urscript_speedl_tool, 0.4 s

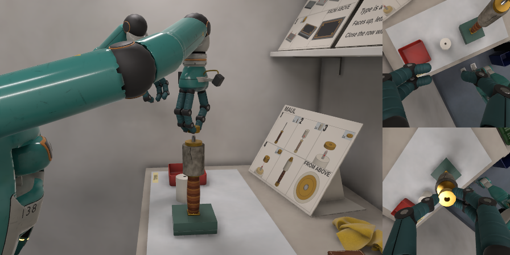R 7 167 849, -1 100 0, -59 -1 -81, 21, tips 0 -20 145, 12 18 146, -12 18 146. L -104 131 1049, 28 95 -12, -37 -1 -93, 48, tips 0 33 130, 12 -32 130, -12 -32 130. Base. Camera 1247, 0 20 98, 100 0 0

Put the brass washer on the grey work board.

speedl(in_tool([0.000, 0.000, -0.018, 0.00, 0.00, 0.00]), a=5) # right
rq_move(243) # right
set_thumb([0.000, 0.000, 0.000]) # right
set_index([0.000, 0.000, 0.000]) # right
set_middle([0.000, 0.000, 0.000]) # right
speedl(in_tool([0.000, 0.000, 0.000, 0.00, 0.00, 0.00]), a=5) # left
rq_move(159) # left
set_thumb([0.000, 0.000, 0.000]) # left
set_index([0.000, 0.000, 0.000]) # left
set_middle([0.000, 0.000, 0.000]) # left
set_base([0.000, 0.000, 0.000])
